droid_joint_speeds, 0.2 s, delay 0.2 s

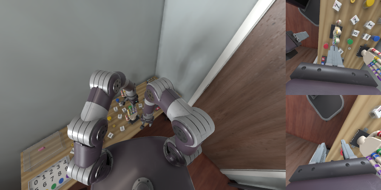R joints -22 14 63 97 2 6 45, 304 -89 162, 0 0 -100, 42 91 0, 49. L joints -25 37 16 93 3 35 -36, 436 3 261, -4 -2 -100, 86 51 -4, 1. Torso joints 852. Base. Camera 15 -11 940, 60 -9 -79, -15 -99 0

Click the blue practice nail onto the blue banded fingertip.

[0.00, 0.00, 0.00, 0.00, 0.00, 0.00, 0.00, 0.47, 0.00, 0.00, 0.01, 0.01, 0.00, -0.02, 0.00, 1.00, -0.001, 0.000, 0.000, 0.00]
